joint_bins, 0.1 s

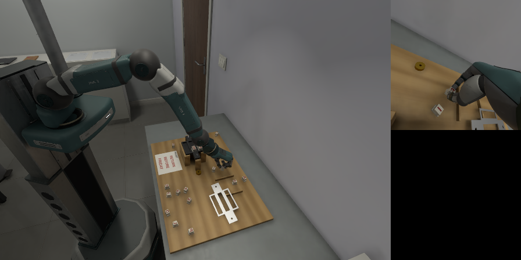R joints -14 67 88 -12 8, 666 174 60, 0 8 -100, 99 14 1, 3, tips 15 34 124, 16 60 125, 7 44 72. Torso joints 790. Base. Camera 667 -475 773, -17 77 -61, 98 22 1

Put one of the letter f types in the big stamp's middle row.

133 122 144 119 127 2 128 128 128 128 128 128 128 128 128 128 128 128 128
